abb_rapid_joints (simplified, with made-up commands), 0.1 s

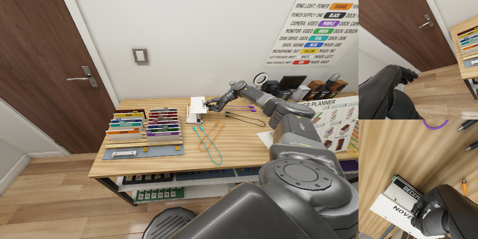R joints 58 68 -64 50 -50 72 -89, 521 -500 98, 54 83 -15, -8 -13 -99, 0, tips 15 41 124, 24 55 125, 7 55 125, -10 42 56, -22 42 51. L joints 32 119 20 117 121 -86 33, 271 340 477, 0 0 -100, -100 0 0, 96, tips 15 12 123, 21 -106 124, 4 -106 125, -13 -107 122, -28 -104 102. Torso joints 307. Base. Head -30 44. Camera 76 -42 580, 61 -36 -71, -50 -87 1
T_ROB_R: MoveAbsJ [58.3,67.8,-64.3,50.1,-50.0,72.0,-89.4], v10, fine, tool0;
T_ROB_R: g_MoveTo 0.0;
T_ROB_R: Set_thumb [15.1,40.7,124.4];
T_ROB_R: Set_index [23.7,54.6,125.4];
T_ROB_R: Set_middle [6.7,54.5,125.2];
T_ROB_R: Set_ring [-10.4,42.1,56.2];
T_ROB_R: Set_little [-21.9,41.7,51.0];
T_ROB_L: MoveAbsJ [31.7,119.4,19.6,116.9,121.0,-86.4,32.7], v10, fine, tool0;
T_ROB_L: g_MoveTo 96.0;
T_ROB_L: Set_thumb [15.0,12.0,123.1];
T_ROB_L: Set_index [21.1,-105.7,124.2];
T_ROB_L: Set_middle [4.0,-106.2,125.3];
T_ROB_L: Set_ring [-12.6,-106.9,121.5];
T_ROB_L: Set_little [-28.2,-104.4,102.2];
Set_torso [306.8];
Set_base [0.0,0.0,0.0];
Set_head [-29.7,43.9];

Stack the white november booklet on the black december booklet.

T_ROB_R: MoveAbsJ [60.3,67.7,-68.0,52.0,-48.9,69.6,-88.3], v150, fine, tool0;
T_ROB_R: Set_thumb [16.9,58.1,118.1];
T_ROB_R: Set_index [21.4,45.9,121.6];
T_ROB_R: Set_middle [5.8,46.0,121.2];
T_ROB_R: Set_ring [-10.5,42.3,55.8];
T_ROB_R: Set_little [-21.6,41.8,51.1];
T_ROB_L: MoveAbsJ [31.8,119.4,19.6,116.9,120.9,-86.4,32.7], v10, fine, tool0;
Set_base [-0.1,-0.2,0.0];
